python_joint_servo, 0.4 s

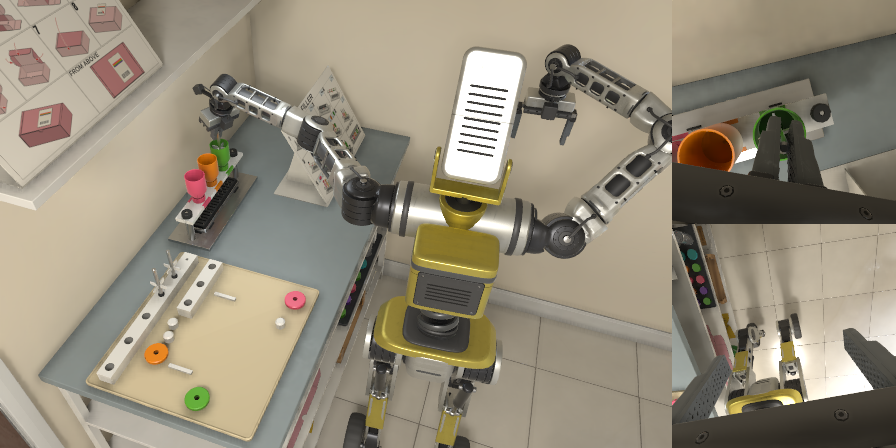R joints 144 40 -112 101 -48 98 -124, 366 -170 415, 0 0 -100, 0 -100 0, 110. L joints 86 32 73 51 -66 -83 -23, 399 737 233, 20 31 -93, 84 -54 0, 9. Torso joints 426. Base. Camera -911 76 1250, 70 15 -70, 23 -97 2
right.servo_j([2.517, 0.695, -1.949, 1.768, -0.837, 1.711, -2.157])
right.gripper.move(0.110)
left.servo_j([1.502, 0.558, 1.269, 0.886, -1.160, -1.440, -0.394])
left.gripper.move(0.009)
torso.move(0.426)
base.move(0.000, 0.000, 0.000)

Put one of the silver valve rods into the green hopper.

right.servo_j([2.516, 0.694, -1.949, 1.766, -0.837, 1.711, -2.157])
left.servo_j([1.466, 0.554, 1.293, 0.891, -1.141, -1.418, -0.395])
left.gripper.move(0.000)
